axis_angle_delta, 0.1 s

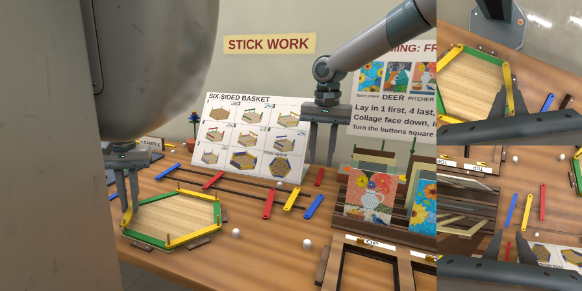R 592 -315 121, 0 0 -100, 19 98 0, 36. L 348 168 42, 0 0 -100, -30 95 0, 17. Base. Camera -237 -238 440, 91 25 -32, 26 -96 -1

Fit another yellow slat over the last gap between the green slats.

right position: 0.0 0.0 0.0
left position: 0.0 0.0 -0.8; gripper: 0.0
base: 0.0 0.0 0.0
